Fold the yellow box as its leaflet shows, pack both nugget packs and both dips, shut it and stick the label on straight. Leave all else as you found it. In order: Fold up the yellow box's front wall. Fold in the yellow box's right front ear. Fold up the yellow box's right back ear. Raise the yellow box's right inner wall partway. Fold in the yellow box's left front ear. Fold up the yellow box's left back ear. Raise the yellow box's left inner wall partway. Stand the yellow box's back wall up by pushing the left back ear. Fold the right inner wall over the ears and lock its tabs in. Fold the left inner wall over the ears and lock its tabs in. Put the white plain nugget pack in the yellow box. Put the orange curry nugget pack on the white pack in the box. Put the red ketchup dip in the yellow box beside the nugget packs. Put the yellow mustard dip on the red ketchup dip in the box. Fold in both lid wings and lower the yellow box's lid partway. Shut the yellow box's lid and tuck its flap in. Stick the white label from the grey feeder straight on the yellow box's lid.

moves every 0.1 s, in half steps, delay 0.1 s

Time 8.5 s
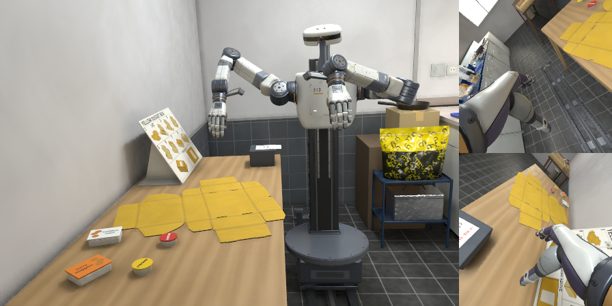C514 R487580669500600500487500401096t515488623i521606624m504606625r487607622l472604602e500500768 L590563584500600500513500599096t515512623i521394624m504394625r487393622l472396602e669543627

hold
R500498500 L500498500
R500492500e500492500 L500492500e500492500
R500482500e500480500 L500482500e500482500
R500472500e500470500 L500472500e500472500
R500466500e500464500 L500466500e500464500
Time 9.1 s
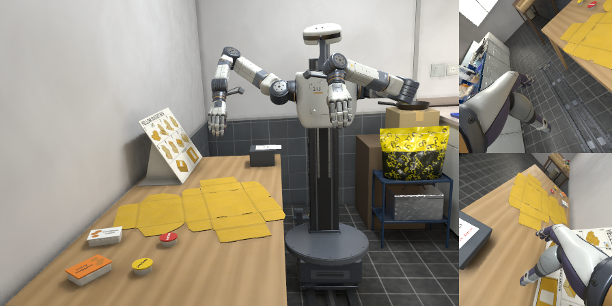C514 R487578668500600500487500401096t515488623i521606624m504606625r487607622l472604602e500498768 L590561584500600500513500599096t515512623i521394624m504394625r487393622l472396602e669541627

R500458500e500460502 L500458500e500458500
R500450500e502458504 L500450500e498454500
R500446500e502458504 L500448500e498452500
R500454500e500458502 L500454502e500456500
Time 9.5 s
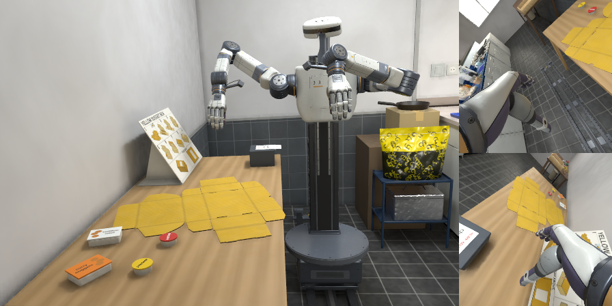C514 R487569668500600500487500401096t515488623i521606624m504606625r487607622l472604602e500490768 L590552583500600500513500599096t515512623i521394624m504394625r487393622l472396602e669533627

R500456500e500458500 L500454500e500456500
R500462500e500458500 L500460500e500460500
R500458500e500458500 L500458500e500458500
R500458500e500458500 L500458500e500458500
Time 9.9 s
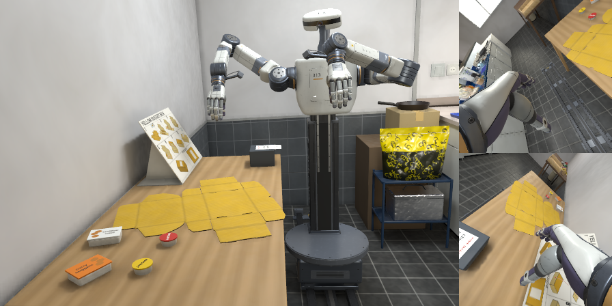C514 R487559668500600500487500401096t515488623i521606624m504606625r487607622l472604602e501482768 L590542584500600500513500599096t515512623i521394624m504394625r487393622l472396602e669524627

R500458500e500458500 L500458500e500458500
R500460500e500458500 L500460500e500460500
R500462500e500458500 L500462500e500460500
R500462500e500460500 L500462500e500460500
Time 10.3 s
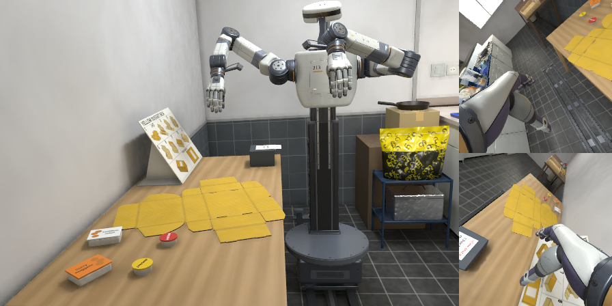C514 R487551668500600500487500401096t515488623i521606624m504606625r487607622l472604602e501473768 L590534584500600500513500599096t515512623i521394624m504394625r487393622l472396602e669515627

R500460500e500460500 L500460500e500460500
R500460500e500460500 L500458500e500460500
R500460500e500460500 L500460500e500460500
R500460500e500460500 L500460500e500460500
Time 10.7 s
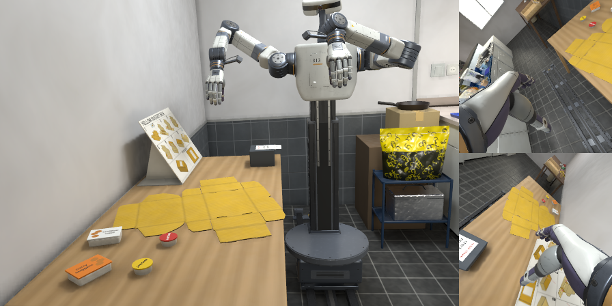C514 R487542668500600500487500401096t515488623i521606624m504606625r487607622l472604602e501465768 L590525584500600500513500599096t515512623i521394624m504394625r487393622l472396602e669507627

R500460500e500460500 L500462500e500460500
R500458500e500460502 L500458500e500460500
R500460500e500460500 L500460500e500460500
R500462500e500460500 L500460500e500460500
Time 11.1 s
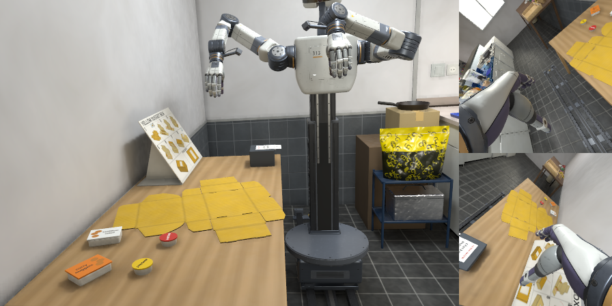C514 R487534668500600500487500401096t515488623i521606624m504606625r487607622l472604602e501456768 L590517584500600500513500599096t515512623i521394624m504394625r487393622l472396602e669498627

R500462500e500460500 L500460500e500460500
R500458500e500460502 L500458500e500458500
R500460500e500460502 L500460500e500460500
R500462500e500460500 L500462500e500462500
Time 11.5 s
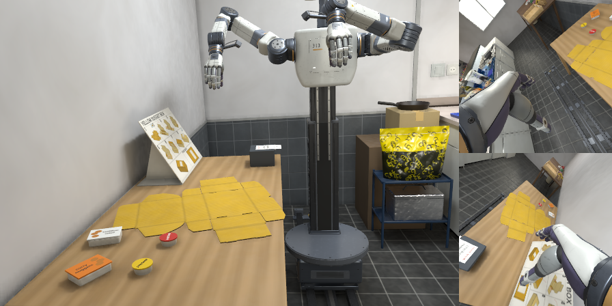C514 R487526668500600500487500401096t515488623i521606624m504606625r487607622l472604602e501448768 L590509584500600500513500599096t515512623i521394624m504394625r487393622l472396602e669490627

R500462500e500460500 L500462500e500462500
R500460500e500460500 L498462500e500460500
R500462500e500460500 L500462500e500460500
R500460500e500460500 L500460500e500460500
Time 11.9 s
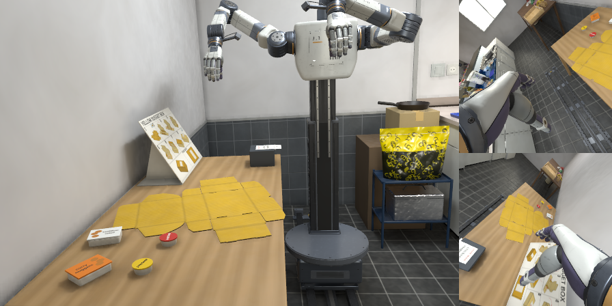C514 R487517668500600500487500401096t515488623i521606624m504606625r487607622l472604602e501440768 L590501584500600500513500599096t515512623i521394624m504394625r487393622l472396602e669482627

R500464500e498460500 L500462500e500462500
R500470500e498458496 L500470500e502466500
R500480500e498466496 L500480500e502474500
R500490500e498482498 L500490500
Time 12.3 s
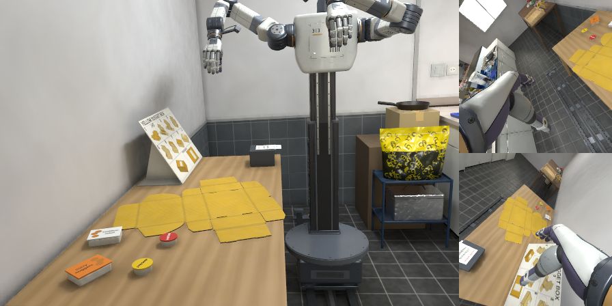C514 R487510668500600500487500401096t515488623i521606624m504606625r487607622l472604602e500431768 L590493584500600500513500599096t515512623i521394624m504394625r487393622l472396602e669474627

hold
hold
hold
hold
hold
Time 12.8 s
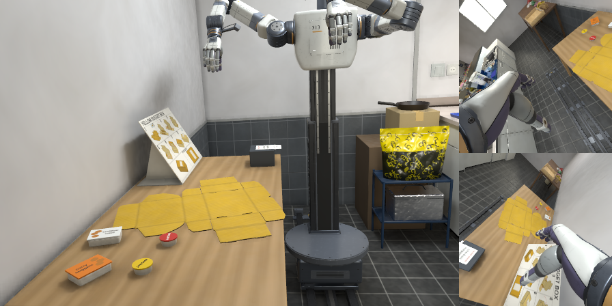C514 R487509668500600500487500401096t515488623i521606624m504606625r487607622l472604602e500429768 L590492584500600500513500599096t515512623i521394624m504394625r487393622l472396602e669472627

L504504500502502500500
L514518499504508500500
L528536499510516501500e536536500
L544552502514526503500e555554503
L559564504515532505500e571570509
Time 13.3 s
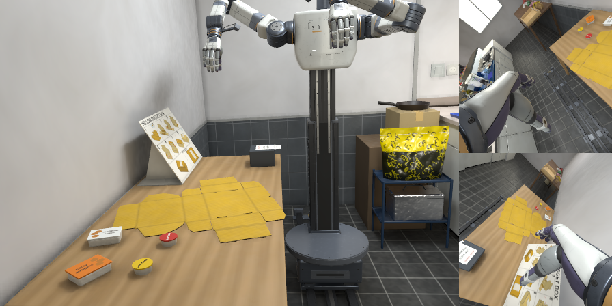C514 R487509669500600500487500401096t515488623i521606624m504606625r487607622l472604602e500429768 L592496584500600504519497598096t515512623i521394624m504394625r487393622l472396602e673476627

L575578511515538505500e586580518
L588584517513544507500e599586530
L599586522509546509500e607586544
L605584530503546510500e612584559
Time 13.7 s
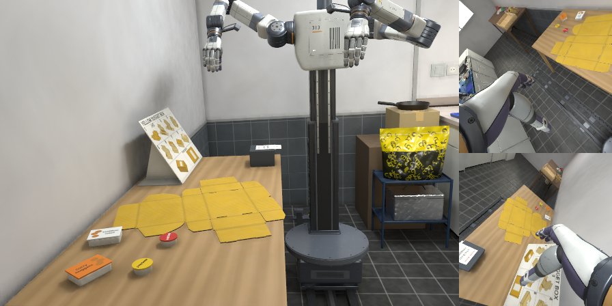C514 R487509668500600500487500401096t515488623i521606624m504606625r487607622l472604602e500429768 L607511586499599514544488589096t515512623i521394624m504394625r487393622l472396602e690491631

L608578540499544508500e614572571
L607570546493542507500e608558580
L603562548490540503500e603544584
L593550549488536501500e588528582
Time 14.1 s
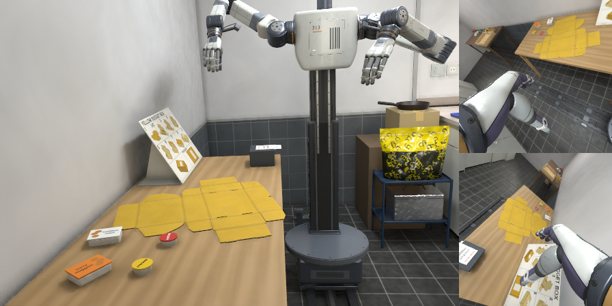C514 R487509668500600500487500401096t515488623i521606624m504606625r487607622l472604602e500429768 L629527594497599513571493570096t515512623i521394624m504394625r487393622l472396602e713507645

L579538548486532499500e578514577
L562528542486526499500e563504564
L550522535490522499500e547498552
L535514525494516499500e530498535
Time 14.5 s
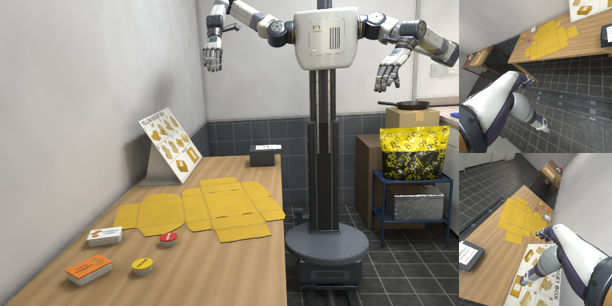C514 R487509669500600500487500401096t515488623i521606624m504606625r487607622l472604602e500429768 L646536604499600503585499553096t515512623i521394624m504394625r487393622l472396602e729510661

L519506512496508498500
hold
L500500500
hold
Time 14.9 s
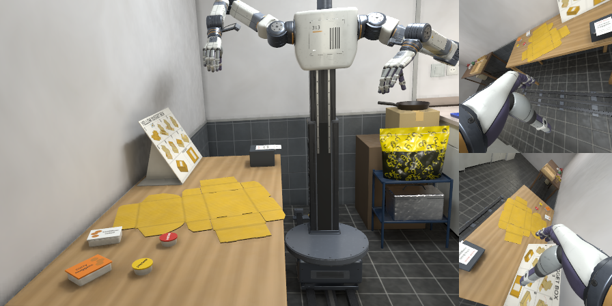C514 R487509669500600500487500401096t515488623i521606624m504606625r487607622l472604602e500429768 L651538607500600500589500546096t515512623i521394624m504394625r487393622l472396602e734510667

hold
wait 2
R502504498500498500500
R507510491502494498500
R513518485504492498500e475524488
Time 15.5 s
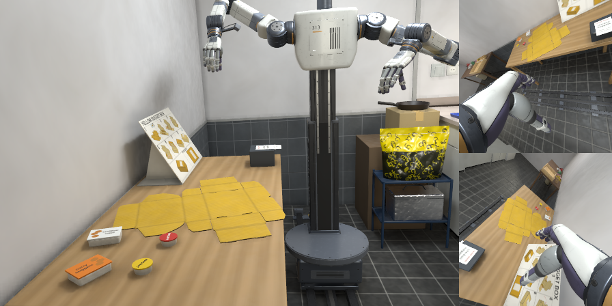C514 R487509668500600500487500401096t515488623i521606624m504606625r487607622l472604602e500429768 L650538607500600500589500546096t515512623i521394624m504394625r487393622l472396602e734510667

R516526480504488498500e466536485
R522532476504486496500e462542480
R529536471504482496500e457548472
R535540464504480496500e452558465
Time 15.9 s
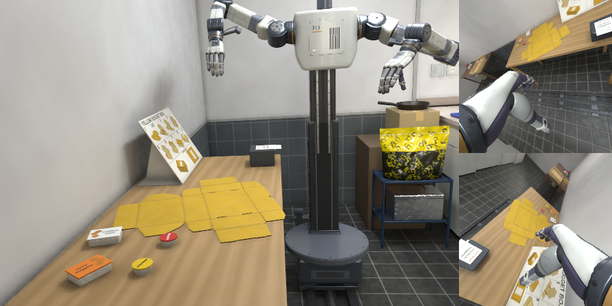C514 R491514665502600503495503400096t515488623i521606624m504606625r487607622l472604602e494436764 L650538607500600500589500546096t515512623i521394624m504394625r487393622l472396602e734510667

R540542458504478496500e450568459
R546544453504476496500e449578453
R551544451504474498500e452580444
R557544448502472498500e458586438
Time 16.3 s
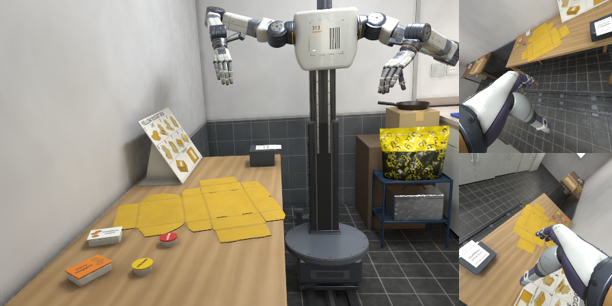C514 R499523657505600506511506401096t515488623i521606624m504606625r487607622l472604602e483450756 L650538607500600500589500546096t515512623i521394624m504394625r487393622l472396602e734510667

R565540445500472498500e465588431
R571538443500472500500
R573534441498474500500
R575530440498476500500
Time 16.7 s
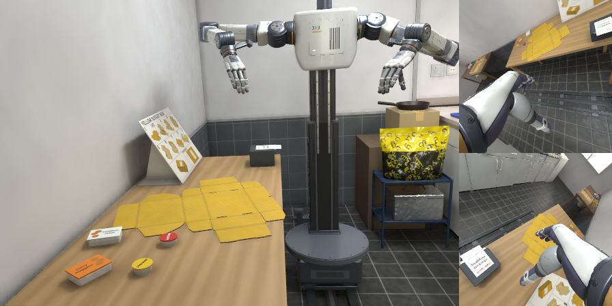C514 R512531646504600508531506405096t515488623i521606624m504606625r487607622l472604602e476468741 L650538607500600500589500546096t515512623i521394624m504394625r487393622l472396602e734510667

R577526442496476500500
R577518446494478503500
R577514450494480503500
R574508455494484503500
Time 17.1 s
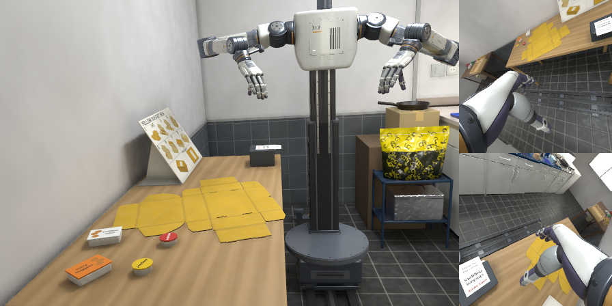C514 R528537634502600506546505412096t515488623i521606624m504606625r487607622l472604602e475487724 L650538607500600500589500546096t515512623i521394624m504394625r487393622l472396602e734510666

R570506459494484501500
R563502464494486501500
R557500468496488500500
R550498475496492500500e524536453
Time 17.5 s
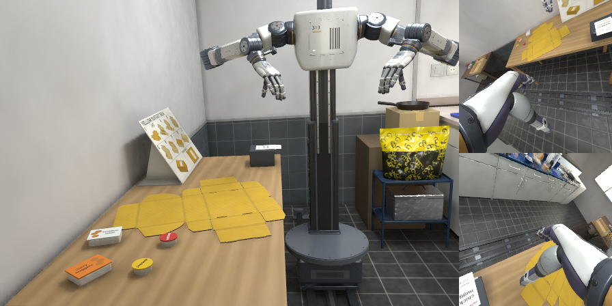C514 R542538625501600503556502417096t515488623i521606624m504606625r487607622l472604602e480498709 L650538607500600500589500546096t515512623i521394624m504394625r487393622l472396602e734510666

R538498482496494502500e521530466
R527498487496496500500e516520476
R515498492
R506500497
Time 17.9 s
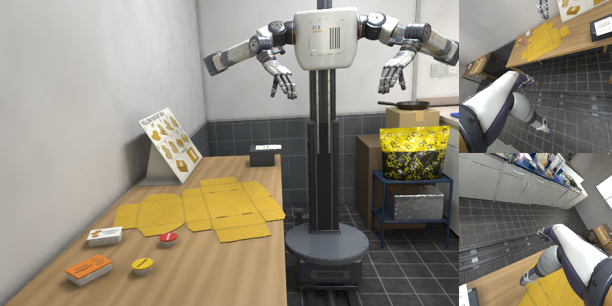C514 R551538621500600500560500420096t515488623i521606624m504606625r487607622l472604602e484504701 L650538607500600500589500546096t515512623i521394624m504394625r487393622l472396602e734510667

hold
hold
hold
B502500497
B507500491
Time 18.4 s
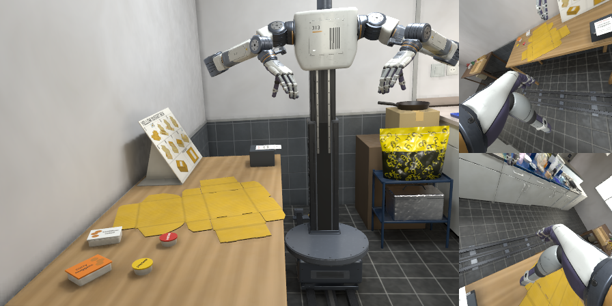C514 R551538620500600500560500420096t515488623i521606624m504606625r487607622l472604602e484505701 L650538607500600500589500546096t515512623i521394624m504394625r487393622l472396602e734510667

B513500485
B518501478
B523501472
B529501465
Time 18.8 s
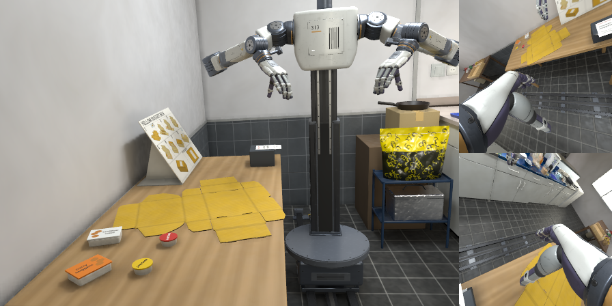C514 R545537618500600500556500417096t515488623i521606624m504606625r487607622l472604602e482505702 L643537600500600500591500542096t515512623i521394624m504394625r487393622l472396602e730510657

B534503460
B539505454
B544507449
B549509444
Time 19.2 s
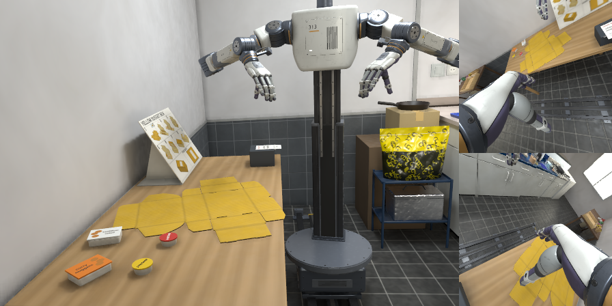C514 R529537613500600500545499411096t515488623i521606624m504606625r487607622l472604602e478505704 L624537582500600500596500529096t515512623i521394624m504394625r487393622l472396602e718510629

B553512441
B557516437
B560520433
B562524430
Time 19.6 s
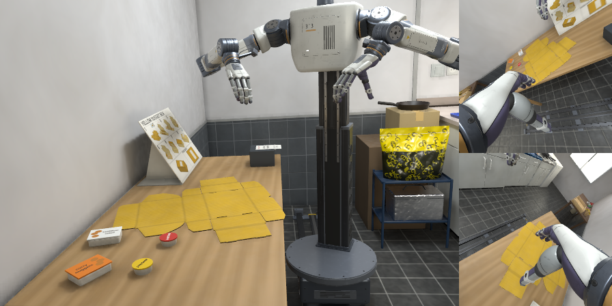C514 R508537606500600500527499404096t515488623i521606624m504606625r487607622l472604602e475505705 L596537558500600500599500511096t515512623i521394624m504394625r487393622l472396602e698510589

B564528428
B564532427
B563536426
B560540426
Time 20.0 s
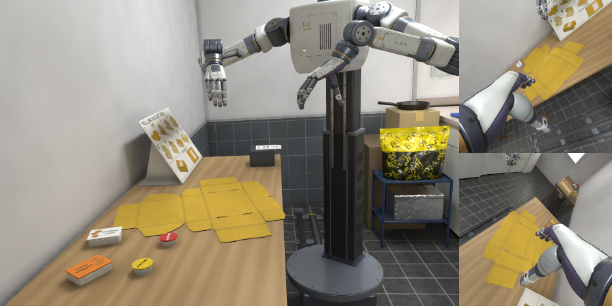C514 R489538600500600500506500400096t515488623i521606624m504606625r487607622l472604602e477505705 L563538534500600500599500489096t515512623i521394624m504394625r487393622l472396602e670510543

B557543427
B554545428
B550546430
B545546433
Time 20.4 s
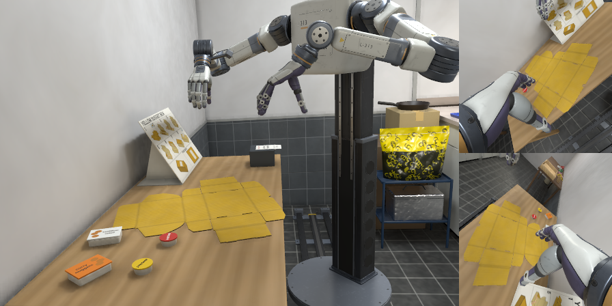C514 R475538597500600500483500401096t515488623i521606624m504606625r487607622l472604602e486505702 L533538516500600500595500467096t515512623i521394624m504394625r487393622l472396602e637510501

B540547434
B535546437
B531544441
B526542446
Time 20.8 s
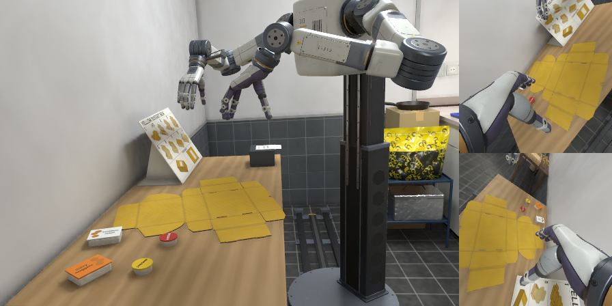C514 R468538597500600500464500407096t515488623i521606624m504606625r487607622l472604602e499505698 L509538506500600500586500449096t515512623i521394624m504394625r487393622l472396602e607510470

B521538452
B518533456
B514529462
B510525468
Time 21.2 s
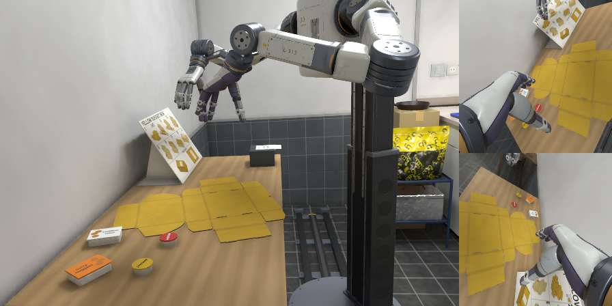C514 R466538598500600500451500413096t515488623i521606624m504606625r487607622l472604602e512505693 L493538502500600500578500437096t515512623i521394624m504394625r487393622l472396602e583510451

B508520474
B506515480
B503510487
B501505493
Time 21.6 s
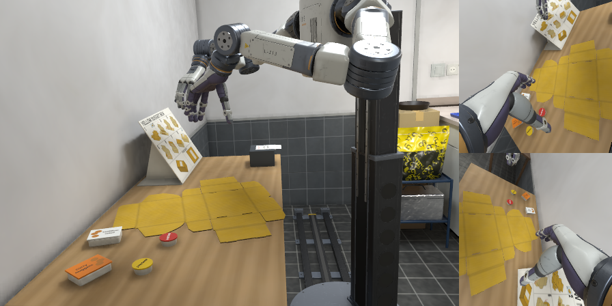C514 R467538599500600500445500417096t515488623i521606624m504606625r487607622l472604602e520505690 L487538501500600500573500432096t515512623i521394624m504394625r487393622l472396602e571510443

hold
hold
hold
hold
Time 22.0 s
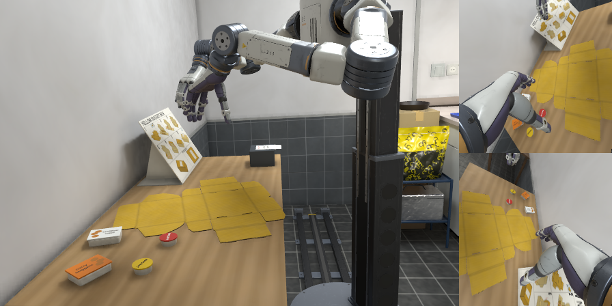C514 R467538600500600500444500417096t515488623i521606624m504606625r487607622l472604602e521505690 L486537502500600500573500431096t515512623i521394624m504394625r487393622l472396602e570510442

hold
hold
Ri499500500m500491500r500498500
Ri497500500m500470494r500475500l501490505
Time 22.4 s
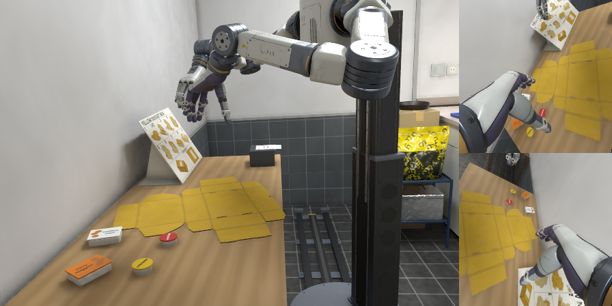C514 R467538600500600500444500417096t515488623i521606624m504606625r487607622l472604602e521505689 L486538502500600500573500431096t515512623i521394624m504394625r487393622l472396602e570510442

Ri495500500m501448474r501445484l504460505
Ri495500500m502451454r502442458l507438483
Rm502472459r502465448l506450456
Rm501492477r501489468l503479457
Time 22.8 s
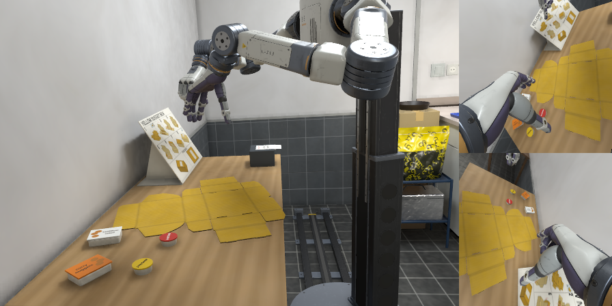C514 R467538600500600500444500417073t515488623i516605624m505547588r489544591l478547596e521505689 L486538502500600500573500431096t515512623i521394624m504394625r487393622l472396602e570510442

Rl500499478
Rm500500498r501500498l500501494
Rr501500498
Rr500500498l501500498
Rr500500497l500501497 Li501500500r500513502l500503502
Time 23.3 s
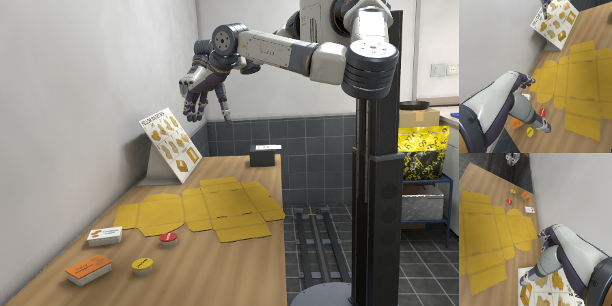C514 R467538600500600500444500417072t515488623i515605624m506544575r490540569l479538562e521505689 L486538502500600500573500431096t515512623i521394624m504394625r487393622l472396602e570510442

Rl500500498 Li502500500m501500500r500540494l502524507
Rl500500499 Li502500500m502500500r502560468l506556494
Lr503549450l507559464
Lr503522455l504535454
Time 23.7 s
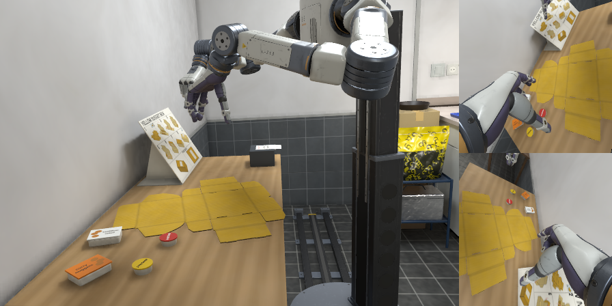C514 R467538600500600500444500417072t515488623i515605624m506544575r490540567l479539560e521505689 L486538502500600500573500431096t515512623i523395624m505394625r488450601l476442604e570510442

Ll501507469
Ll500499487
Ll500499496
R504504498t500505502i500490502 L500504504t500495501i500504501m500505500r500499499l501500497
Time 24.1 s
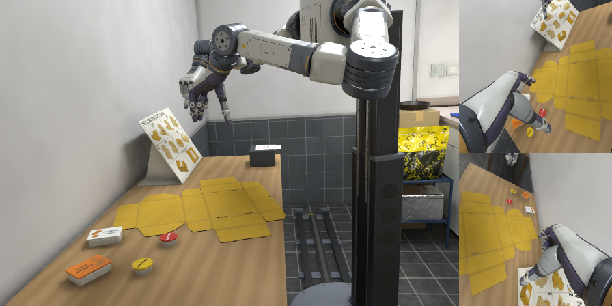C514 R467538600500600500444500417072t515488623i515605624m506544575r490540567l479539560e521505689 L486538502500600500573500431096t515512623i523394624m506394625r490460567l478461561e570510442

R525524487500504498500t500512501i500483498 L500522520500506500500t500492502i500507502m500504500r500499498
R550548475502506498500t500512501i500485496 L500542536500512500500t500497501i501503501m500504500r500500499
R561562468502508498500t500511499i500487487 L498554544500514500500
R565566465502508498500t500510493i501488485 L499558548500514500500
